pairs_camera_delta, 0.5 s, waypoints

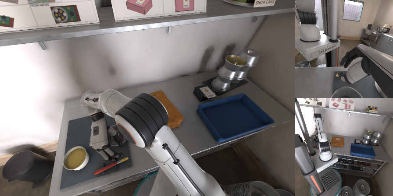R -146 271 630, 48 69 54, -9 65 -75, 28, tips 22 42 177, 33 91 178, 9 91 178, -14 57 94, -31 56 85. Base. Head 26 50. Camera 1645, 0 -64 -77

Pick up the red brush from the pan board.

position x=-51 y=+101 z=-27 rotation rx=+0.9 ry=-11.1 rz=-29.8 grip=+1 thumb thumb_x=+0 thumb_y=+0 thumb_z=+0 index index_x=+0 index_y=+0 index_z=+0 middle middle_x=+0 middle_y=+0 middle_z=+0 ring ring_x=+0 ring_y=+0 ring_z=+0 little little_x=+0 little_y=+0 little_z=+0 | base forward=+0 left=+0 turn_left=+0.0
